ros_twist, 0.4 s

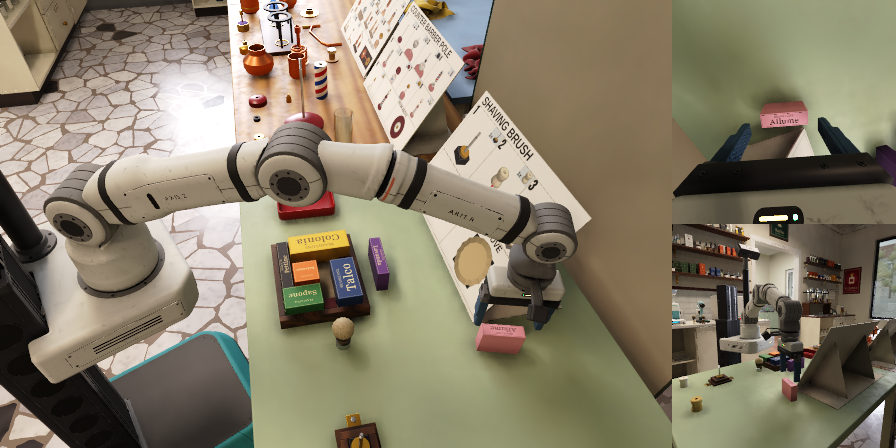R 590 -519 852, 0 0 -100, -77 64 0, 94. Base. Camera 79 -739 1565, 39 59 -71, 83 -56 -1

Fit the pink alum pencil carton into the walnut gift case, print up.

twist: {linear: {x: 0.000, y: -0.001, z: -0.072}, angular: {x: -0.02, y: 0.02, z: 0.00}}
gripper: {position: 0.094}
cmd_vel: {linear: {x: 0.000, y: 0.000}, angular: {z: 0.000}}
